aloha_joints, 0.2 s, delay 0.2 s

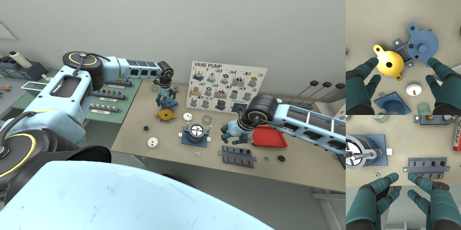R joints 87 47 -100 119 -99 81 -28, 396 -142 951, 1 -1 -100, 20 -98 1, 15, tips 19 -16 131, 19 16 131, -19 16 131, -19 -15 131. L joints 86 38 -110 76 -87 67 20, 542 234 881, 0 0 -100, 95 -31 0, 88, tips 19 52 131, 19 -52 131, -19 -53 131, -19 53 131. Torso joints 755. Base. Head 21 57. Camera 120 26 1442, 51 20 -84, 37 -93 0
[1.508, 0.668, -1.927, 1.331, -1.523, 1.174, 0.351, 0.79, 0.019, 0.052, 0.131, 0.019, -0.052, 0.131, -0.019, -0.053, 0.131, -0.019, 0.053, 0.131, 1.517, 0.820, -1.747, 2.082, -1.727, 1.409, -0.493, 0.14, 0.019, -0.016, 0.131, 0.019, 0.016, 0.131, -0.019, 0.016, 0.131, -0.019, -0.015, 0.131, 0.755, 0.000, 0.000, 0.000, 0.374, 0.991]

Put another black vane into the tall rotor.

[1.505, 0.666, -1.928, 1.328, -1.524, 1.172, 0.350, 0.79, 0.019, 0.052, 0.131, 0.019, -0.052, 0.131, -0.019, -0.053, 0.131, -0.019, 0.053, 0.131, 1.402, 1.033, -1.861, 1.996, -1.849, 1.221, -0.753, 0.14, 0.019, -0.016, 0.131, 0.019, 0.016, 0.131, -0.019, 0.016, 0.131, -0.019, -0.015, 0.130, 0.756, 0.000, 0.000, 0.000, 0.374, 0.991]
